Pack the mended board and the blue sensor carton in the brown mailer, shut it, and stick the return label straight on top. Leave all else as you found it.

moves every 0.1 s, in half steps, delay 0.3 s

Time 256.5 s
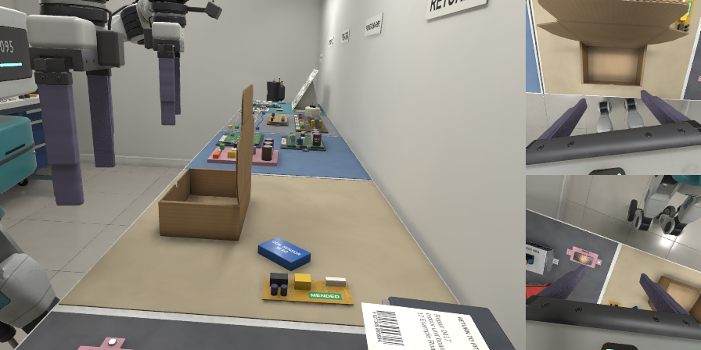C517 R449538357500600500487500599128e392467309 L454532443500600500513500401128e422483508

hold
L492496501
L480492502e491476509
L464486502e486468515
L447480503e486476521
L437476504e482470522
L437476504e476460522
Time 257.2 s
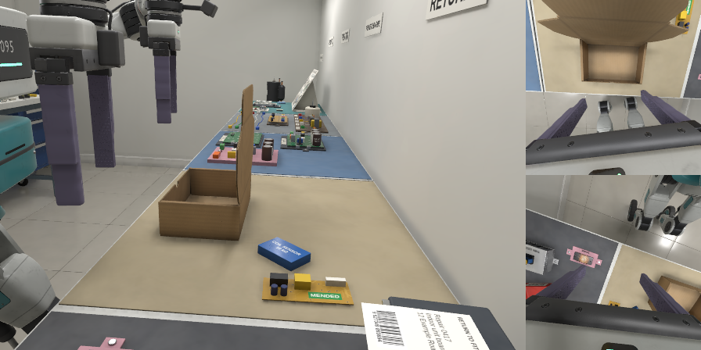C517 R450538357500600500487500599128e392467309 L451531443500600500513500401128e422481510

L447480503e480468516
L461486504
L478492502
hold
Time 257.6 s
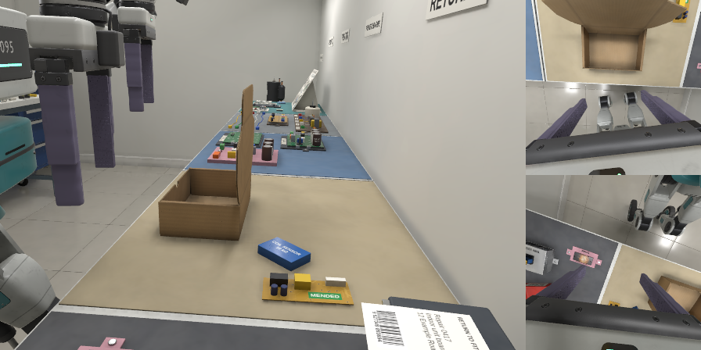C517 R449538357500600500487500599128e392467309 L439526444501600500513500401128e417474514

hold
hold
B505500498
B518500492
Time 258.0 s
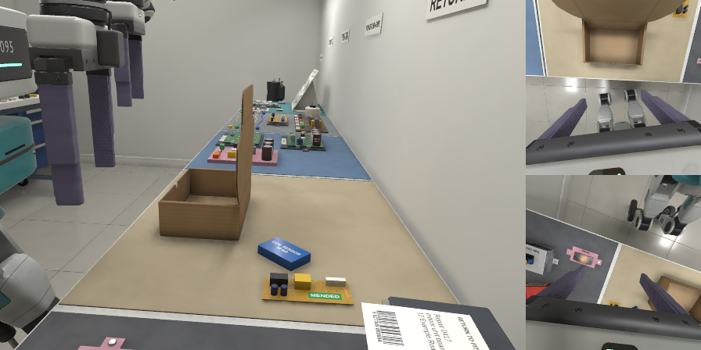C517 R449538357500600500487500599128e392467309 L434524444500600500513500401128e416472516

B534500484
B546499479
B550499478
B547499479
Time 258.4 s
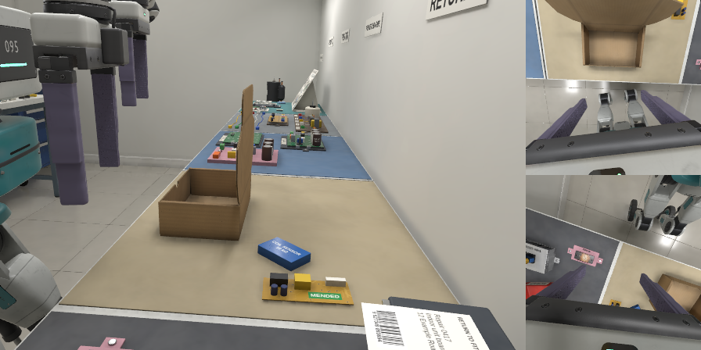C517 R453537356501600500489500599128e394467309 L439524444500600500511500401128e420472515

B536499483
B520500490
hold
hold
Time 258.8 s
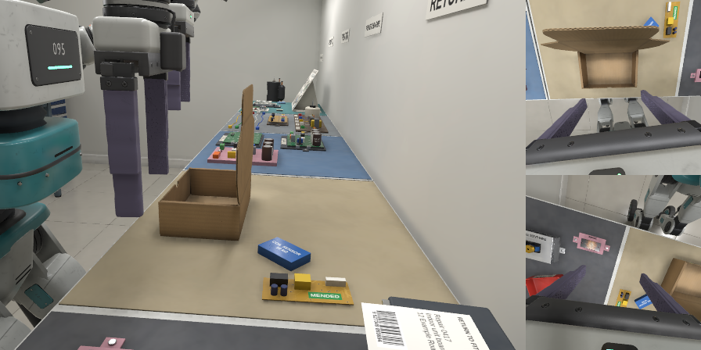C517 R469538352500600500495500600128e406467308 L461525440500600500505500400128e445472513

hold
hold
hold
hold
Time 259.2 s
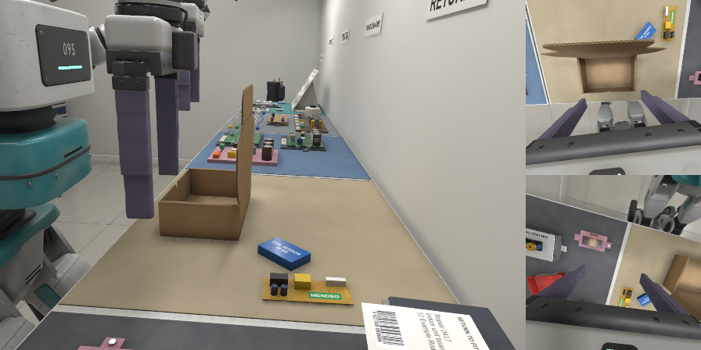C517 R470538351500600500496500600128e409467308 L464524439500600500504500400128e452472511

hold
R500500498
R498500496500502500500
R499498492
R497496488500504498500e488500497
R496496483500506498500e482500494
